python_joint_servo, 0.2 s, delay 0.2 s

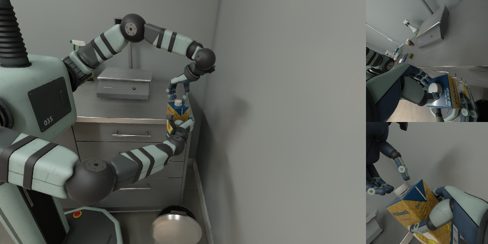R joints 76 8 81 71 -8 -19 -15, 501 224 1003, -51 86 -9, 86 51 0, 66, tips 10 -2 104, 16 76 105, 3 77 105, -11 77 102. L joints 132 3 -1 62 -56 -112 -149, 491 239 1088, 0 0 -100, 90 -44 0, 31, tips 12 -16 105, 17 -60 105, 4 -60 105, -11 -60 103. Torso joints 724. Camera 545 -480 1395, -3 86 -50, 99 9 9
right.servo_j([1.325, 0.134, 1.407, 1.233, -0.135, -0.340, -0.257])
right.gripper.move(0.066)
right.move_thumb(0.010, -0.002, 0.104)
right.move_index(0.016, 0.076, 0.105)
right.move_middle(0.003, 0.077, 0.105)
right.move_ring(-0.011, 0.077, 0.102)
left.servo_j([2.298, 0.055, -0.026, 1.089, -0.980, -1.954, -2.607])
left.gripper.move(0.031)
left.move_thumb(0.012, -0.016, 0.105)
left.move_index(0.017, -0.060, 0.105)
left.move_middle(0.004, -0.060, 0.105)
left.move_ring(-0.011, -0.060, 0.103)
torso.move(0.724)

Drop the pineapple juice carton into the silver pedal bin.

right.servo_j([1.326, 0.135, 1.407, 1.236, -0.136, -0.339, -0.256])
right.gripper.move(0.051)
right.move_thumb(0.014, 0.033, 0.102)
right.move_index(0.017, 0.055, 0.104)
right.move_middle(0.003, 0.066, 0.104)
right.move_ring(-0.010, 0.070, 0.102)
left.servo_j([2.286, 0.096, 0.035, 1.070, -0.836, -1.965, -2.586])
left.gripper.move(0.044)
left.move_thumb(0.012, -0.011, 0.105)
left.move_index(0.017, -0.067, 0.105)
left.move_middle(0.004, -0.068, 0.105)
left.move_ring(-0.011, -0.068, 0.103)
